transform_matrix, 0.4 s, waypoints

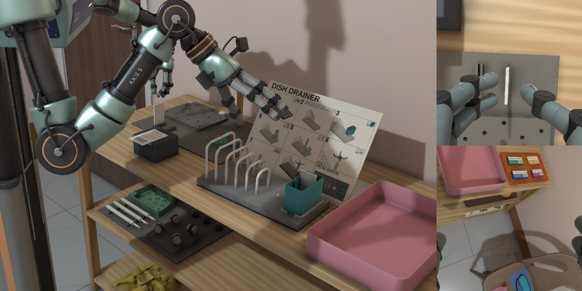R 505 -285 1231, 65 -9 -75, 41 -79 45, 126, tips 0 -75 146, 12 74 147, -12 74 147. L 223 666 933, -21 -20 -96, -70 72 0, 22, tips 0 20 145, 12 -19 147, -12 -19 147. Base. Camera 409 -1207 1606, 2 90 -43, 100 -2 1
right matrix: 0.639 0.412 0.649 0.505 0.605 -0.790 -0.095 -0.285 0.474 0.454 -0.755 1.231; gripper: 0.126; thumb: 0.000 -0.075 0.146; index: 0.012 0.074 0.147; middle: -0.012 0.074 0.147
left matrix: -0.684 -0.698 -0.212 0.223 -0.667 0.716 -0.205 0.666 0.295 0.002 -0.956 0.933; gripper: 0.022; thumb: 0.000 0.020 0.145; index: 0.012 -0.019 0.147; middle: -0.012 -0.019 0.147
base: 0.000 0.000 0.000

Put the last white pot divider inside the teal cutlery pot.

right matrix: 0.639 0.412 0.649 0.505 0.605 -0.791 -0.093 -0.285 0.475 0.452 -0.755 1.231
left matrix: -0.672 -0.704 -0.230 0.226 -0.678 0.710 -0.193 0.665 0.299 0.026 -0.954 0.904
